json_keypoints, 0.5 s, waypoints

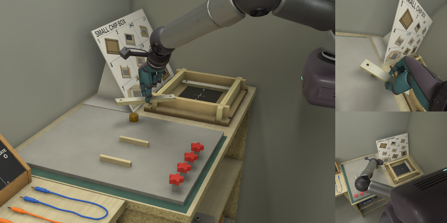R 610 29 101, 0 0 -100, 61 -80 0, 13, tips 15 26 124, 15 64 125, 7 45 63, -10 42 56, -22 42 51. Base. Camera 134 1230 630, 29 -86 -41, -94 -34 4
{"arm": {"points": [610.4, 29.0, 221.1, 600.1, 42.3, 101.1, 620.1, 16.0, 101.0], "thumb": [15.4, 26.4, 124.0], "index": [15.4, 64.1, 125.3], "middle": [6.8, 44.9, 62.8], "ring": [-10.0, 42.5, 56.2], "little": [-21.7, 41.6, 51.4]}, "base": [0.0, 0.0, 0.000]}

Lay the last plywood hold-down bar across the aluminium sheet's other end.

{"arm": {"points": [520.4, -130.0, 220.9, 519.2, -120.2, 100.9, 520.7, -140.2, 101.0], "thumb": [16.3, 39.4, 120.5], "index": [17.2, 52.1, 121.8], "middle": [6.8, 45.0, 62.7], "ring": [-10.5, 42.0, 56.7], "little": [-21.0, 40.7, 52.1]}, "base": [-0.2, 0.2, 0.000]}
